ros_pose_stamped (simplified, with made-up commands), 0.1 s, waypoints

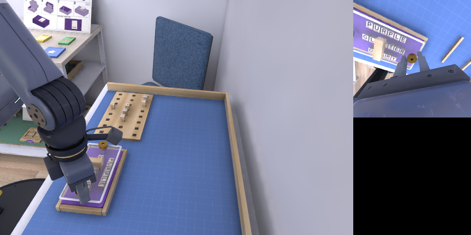R 482 -192 63, 0 0 -100, 65 -76 0, 30. Base. Camera 689 -509 518, -4 80 -60, 100 8 5
pose: {position: {x: 0.4815, y: -0.1924, z: 0.0631}, orientation: {x: -0.938, y: -0.346, z: 0.001, w: 0.001}}
gripper: {position: 0.0302}
base: {forward: 0.0000, left: 0.0000, turn_left: 0.000}

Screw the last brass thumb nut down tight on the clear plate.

pose: {position: {x: 0.4815, y: -0.1919, z: 0.0630}, orientation: {x: -0.759, y: -0.651, z: 0.002, w: 0.001}}
base: {forward: 0.0002, left: 0.0002, turn_left: 0.001}
